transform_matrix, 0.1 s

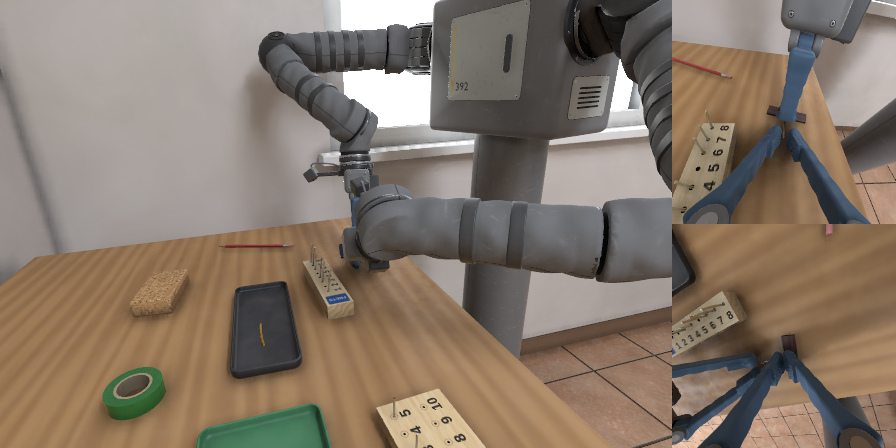R 364 -54 820, 10 19 -98, -46 -87 -21, 0. L 384 -4 822, -30 -76 -57, -93 37 0, 10. Camera 729 560 1128, -43 -84 -33, -88 47 -5
right matrix: 0.885 -0.455 0.098 0.364 -0.465 -0.865 0.185 -0.054 0.000 -0.209 -0.978 0.820; gripper: 0.000
left matrix: -0.208 -0.931 -0.302 0.384 -0.534 0.366 -0.762 -0.004 0.819 0.003 -0.573 0.822; gripper: 0.010

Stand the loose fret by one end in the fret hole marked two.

right matrix: 0.885 -0.455 0.097 0.364 -0.466 -0.865 0.185 -0.054 0.000 -0.209 -0.978 0.819
left matrix: -0.207 -0.931 -0.301 0.379 -0.533 0.365 -0.763 -0.015 0.820 0.002 -0.572 0.819
